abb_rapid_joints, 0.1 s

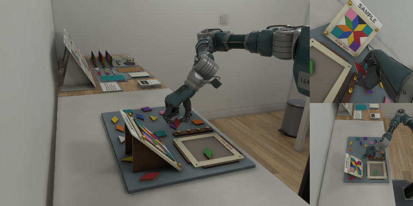R joints 79 67 -94 129 42 -66 70, 475 -181 888, 1 -1 -100, 100 6 1, 11, tips 17 28 107, 18 65 108, 6 44 64, -10 41 58, -22 40 53. Torso joints 662. Base. Camera 812 570 1287, -30 -88 -37, -95 31 2
MoveAbsJ [79.1,67.2,-94.0,129.3,42.0,-65.7,70.0], vmax, fine, tool0;
g_MoveTo 11.4;
Set_thumb [17.3,27.9,106.7];
Set_index [17.6,64.5,108.3];
Set_middle [6.3,44.0,64.3];
Set_ring [-9.9,41.0,57.8];
Set_little [-21.6,40.3,52.7];
Set_torso [662.5];
Set_base [0.0,0.0,0.0];

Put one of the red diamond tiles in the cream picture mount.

MoveAbsJ [78.5,70.2,-94.3,138.7,40.0,-70.9,74.7], vmax, fine, tool0;
g_MoveTo 0.0;
Set_thumb [17.1,29.5,105.0];
Set_index [17.6,59.8,106.5];
Set_middle [6.3,45.0,64.6];
Set_ring [-9.9,42.7,57.1];
Set_little [-21.4,40.7,52.2];
Set_base [-0.1,0.2,0.0];
